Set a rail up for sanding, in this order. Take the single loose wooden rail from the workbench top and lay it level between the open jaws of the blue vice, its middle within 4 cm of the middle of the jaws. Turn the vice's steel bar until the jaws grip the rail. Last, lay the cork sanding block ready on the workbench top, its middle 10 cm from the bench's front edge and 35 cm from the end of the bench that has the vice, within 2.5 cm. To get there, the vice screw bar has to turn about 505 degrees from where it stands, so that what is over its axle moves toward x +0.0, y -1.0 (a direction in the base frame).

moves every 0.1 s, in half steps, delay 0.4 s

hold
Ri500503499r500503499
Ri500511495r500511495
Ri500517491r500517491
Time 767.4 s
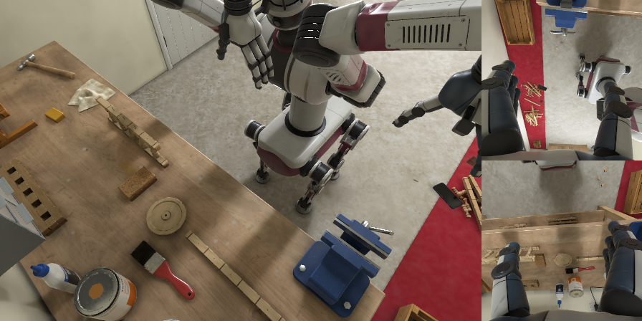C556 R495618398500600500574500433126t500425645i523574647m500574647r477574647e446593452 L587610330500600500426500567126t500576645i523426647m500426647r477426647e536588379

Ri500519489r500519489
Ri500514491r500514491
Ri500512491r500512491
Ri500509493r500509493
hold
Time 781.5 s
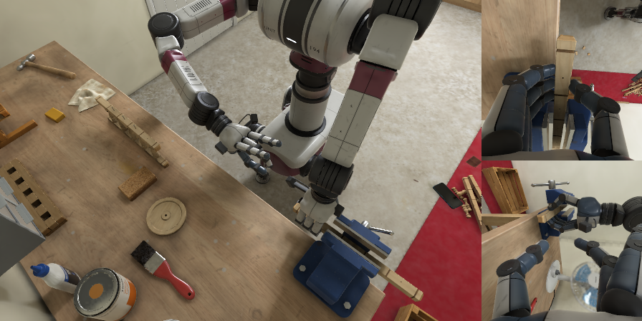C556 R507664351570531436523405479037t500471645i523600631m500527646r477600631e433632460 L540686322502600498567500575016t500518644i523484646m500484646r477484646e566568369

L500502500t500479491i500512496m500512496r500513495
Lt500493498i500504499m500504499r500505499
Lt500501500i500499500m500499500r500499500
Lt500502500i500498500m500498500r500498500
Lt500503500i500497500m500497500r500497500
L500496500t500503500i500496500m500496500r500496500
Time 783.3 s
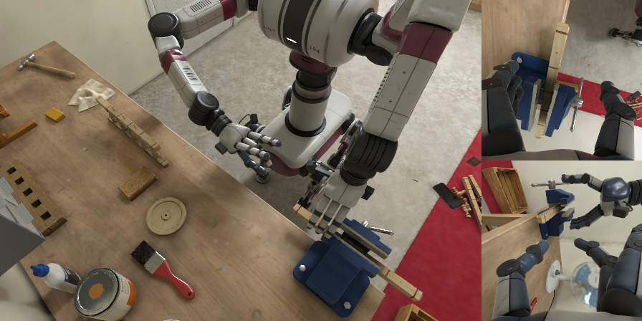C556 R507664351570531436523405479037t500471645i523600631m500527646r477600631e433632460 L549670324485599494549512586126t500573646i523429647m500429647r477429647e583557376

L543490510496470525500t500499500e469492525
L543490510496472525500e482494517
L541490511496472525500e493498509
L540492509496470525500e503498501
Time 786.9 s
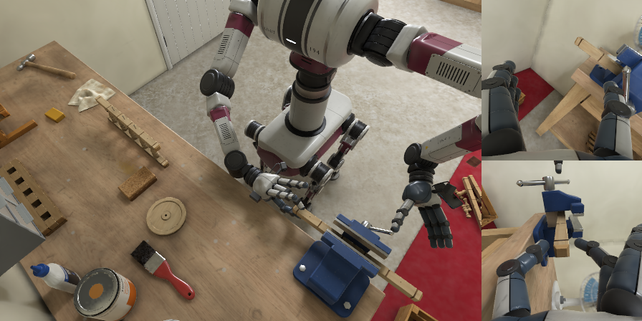C556 R531689331574500433500400500037t500471645i523600631m500527646r477600631e469677447 L610696314474520405409463517126t500575645i523426647m500425647r477426647e638607354

R497502502m500495500
Rt500505500 L500500500500500500500
Rt500504500m500495500
Rt500504500m500495500
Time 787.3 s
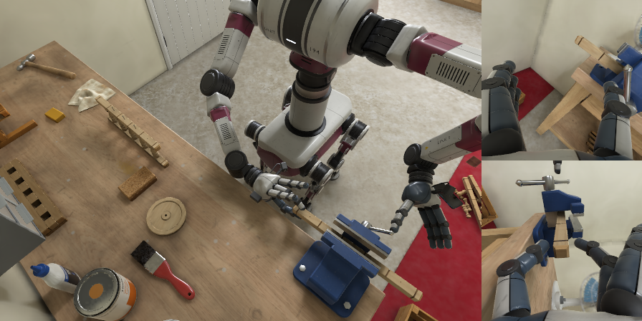C556 R531689331574500433500400500037t500471645i523600631m500527646r477600631e469677447 L610697314474520406409463517126t500575645i523426647m500425647r477426647e638608354

Rt500504500 L498500497
Rt500504500m500495500 L488500488
R500498500t500504500m500495500 L480500477
R500488500494500494500t500504500 L474502471
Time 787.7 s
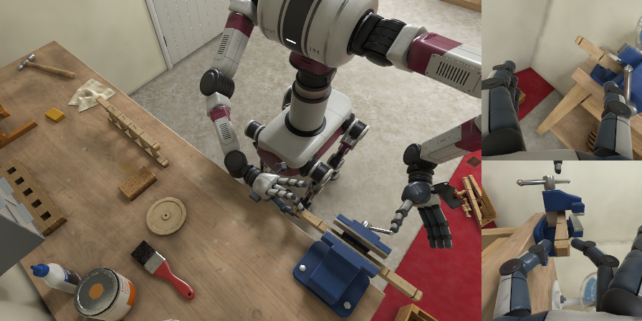C556 R530689331574500433500400500027t500476645i523602629m500521646r477602629e469677447 L610697314475520405409463517126t500575645i523426647m500425647r477426647e638608354

R500476500488500488500t500499500m500499500 L475498473
R500466500486502485500t500510496i500497502m500483493r500497502 L480486489
R500458500486502485500t500521490i500494505m500467482r500494505e523518507 L481470507
R501460502491500489500t500530484i500494505m500458471r500494505 L471460526
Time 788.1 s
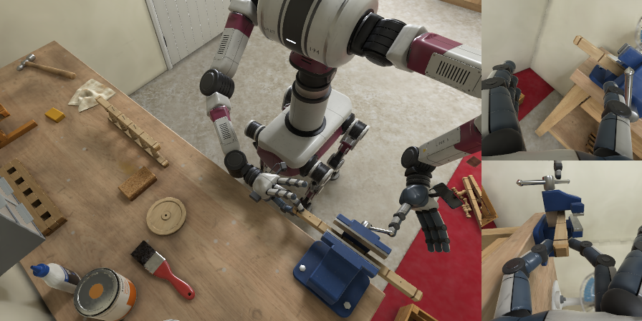C556 R530689331574499433499400500019t500480645i523603629m500517647r477603629e469677447 L607697311475520405409463517126t500575645i523426647m500425647r477426647e638608354

R500466500494500494500t500528485i500494505m500459472r500494505 L457456534t500502499
R498480501i500494505m500458471r500494505 L446464543t500506498
Rt500527487i500493505r500493505 L442480548t500508497
R500498500499500498500i500493504r500493504 L441504549t500509496
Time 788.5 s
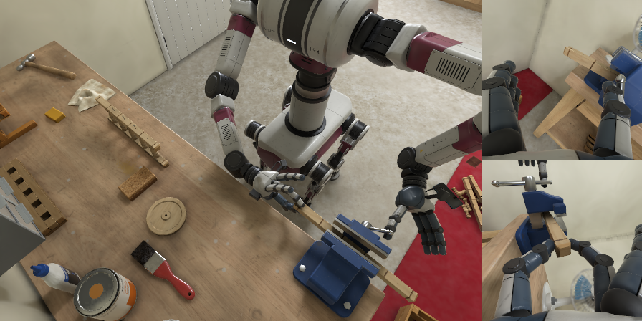C556 R530681331573486433490401509015t500482644i523599632m500515646r477599632e473681448 L603693310475521405408464516126t500572647i523426647m500425647r477426647e636605354

Ri500493504r500493504 L444522547t500510495e546578508
Ri500493504r500493504 L454532536t500511495e553592515
R500500500i500493504r500493504 L467536526t500510495
Ri500493504r500493504 L477538520t500507496e548586530
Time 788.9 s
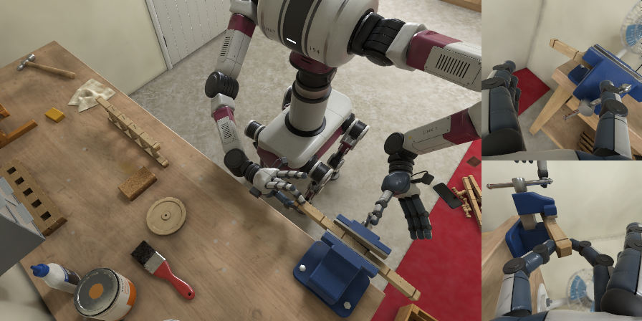C556 R530678331573484433488401511014t500483643i523592638m500515646r477592638e473680448 L592688319475520405408464516126t500570648i523426647m500425647r477426647e634603353

Rt500526487i500493503r500493503 L488540514e512560509
L493542509t500503498e468530477
R497500499499500498500 L491546505t500501500e445522462
L497552502t500499501e446528467
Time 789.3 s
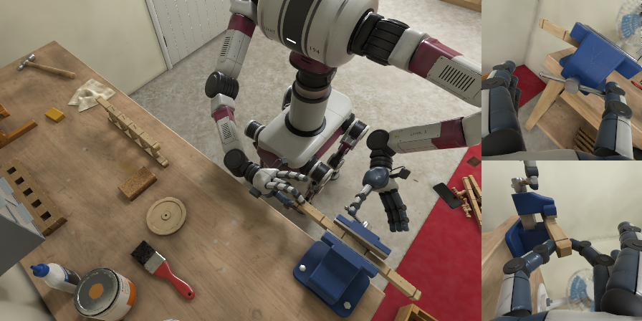C556 R530678331573484433488401511014t500483643i523584642m500515646r477584642e473680448 L584694326476520405409463516126t500578644i523426647m500425647r477426647e645621356

L508560493t500497502
L521564481t500495503
L535560468t500493504
R502500499 L546548459t500491504
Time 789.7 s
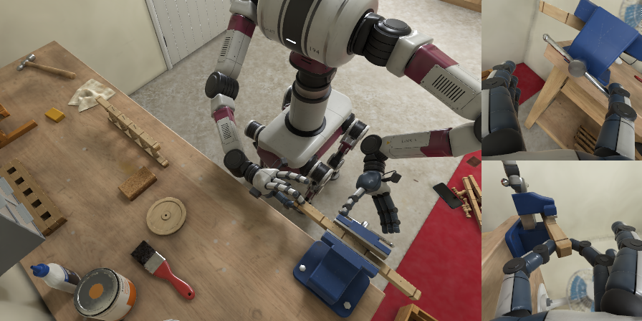C556 R530678331573484433488401511014t500483643i523578645m500515646r477578645e473680448 L582703327475520405409463516126t500582641i523426647m500425647r477426647e641630354

L553530453t500489505
L557508448t500487505
R500500500 L559488447t500487505
L556474453t500487505e610484581
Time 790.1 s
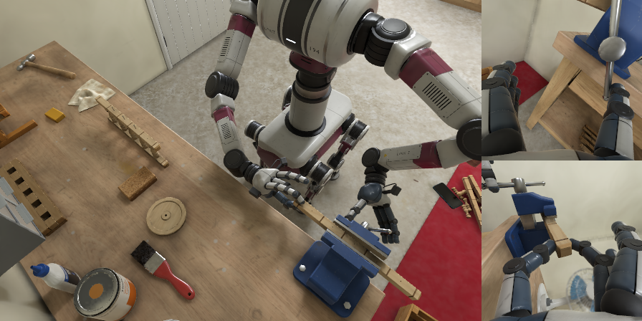C556 R530678331573484433488401511014t500483643i523578645m500515646r477578645e473680448 L587715323474519405409462517126t500584641i523426647m500425647r477426647e634636350

L543466466t500488505e640514631
L530460476t500490504e627534646
L521446481
R499500498m500457470 L514432485t500496502
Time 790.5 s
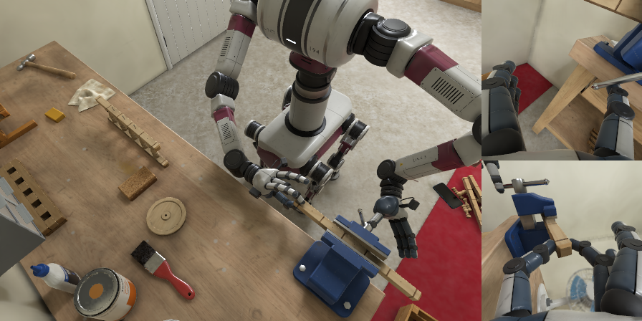C556 R530678331573483433488401511014t500483643i523578645m500515646r477578645e473680448 L598716312474520406409464518126t500578643i523426647m500425647r477426647e643633355

L504424495t500499501
L491422508t500502500
L474430520t500505498
L462440529t500507497
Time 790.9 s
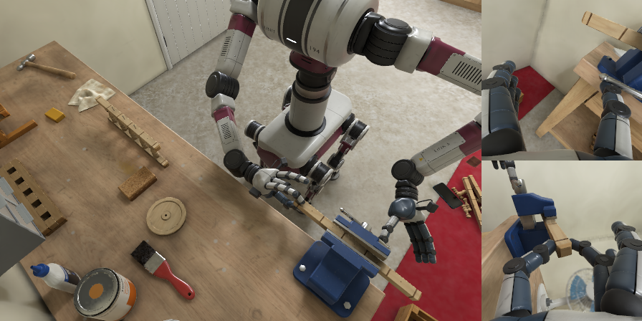C556 R530678331573483433488401511014t500483643i523578645m500515646r477578645e473680448 L604707307475521406408464517126t500569647i523426647m500425647r477426647e667636381

L451456538t500509496
L443472545t500511496
L438494548t500513495
L438512548t500514495
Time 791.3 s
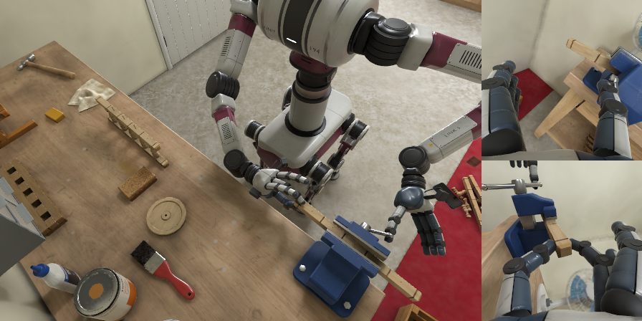C556 R530678331573483433488401511014t500483643i523578645m500515646r477578645e473680448 L601692310475521406408464516123t500566649i523426647m500425647r477426647e674634393

L445524541t500514494
L461530532t500513494
L477524520t500509495
hold
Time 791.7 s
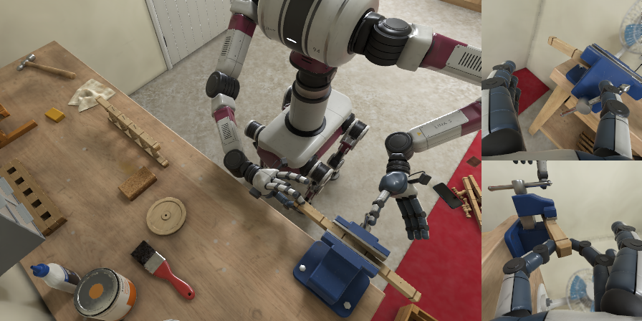C556 R530678331573484433488401511014t500483643i523578645m500515646r477578645e473680448 L591688319475520405408463516126t500569648i523426647m500425647r477426647e672634389

Lt500502498
Lt500500499
Lt500499500
R500500500499500498500 Lt500498501
